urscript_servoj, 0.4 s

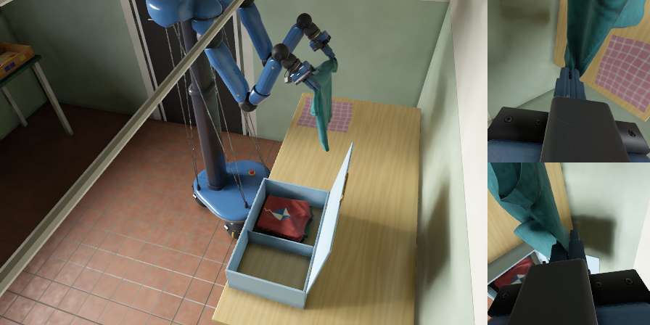R joints -3 19 138 -3 -109 -89, 561 -200 518, 74 0 -67, 67 0 74, 7. L joints -10 18 133 -7 -109 -85, 561 159 479, 67 0 -74, -74 -1 -67, 2. Torso joints 836. Base. Camera 797 -1612 1469, -29 65 -70, 94 34 -7
servoj([-0.0501, 0.3376, 2.4011, -0.0440, -1.8974, -1.5501]) # right
rq_move(237) # right
servoj([-0.1731, 0.3167, 2.3150, -0.1240, -1.9053, -1.4772]) # left
rq_move(248) # left
set_torso([0.836])
set_base([0.000, 0.000, 0.0000])

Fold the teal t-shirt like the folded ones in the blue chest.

servoj([-0.0525, 0.3400, 2.3919, -0.0458, -1.8921, -1.5497]) # right
rq_move(241) # right
servoj([-0.1688, 0.3190, 2.3057, -0.1208, -1.9006, -1.4794]) # left
rq_move(254) # left
set_base([-0.089, -0.045, 0.0016])
